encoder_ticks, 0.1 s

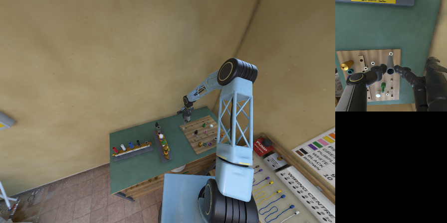R joints 11 54 22 99 -34 31 10, 752 69 217, 5 2 -100, 93 37 5, 15, tips 0 -22 175, 30 103 174, 0 16 177, -30 100 175. Torso joints 733. Base. Head 3 47. Camera 20 207 1104, 68 4 -73, 5 -100 0
2170,2657,2299,3178,1656,2398,2166,15,0,-22,175,30,103,174,0,16,177,-30,100,175,733,0,0,2048,2083,2583

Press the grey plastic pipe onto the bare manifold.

2133,2617,2304,3217,1670,2401,2206,0,0,-4,168,30,108,170,0,-12,162,-30,100,175,733,0,0,2048,2083,2583
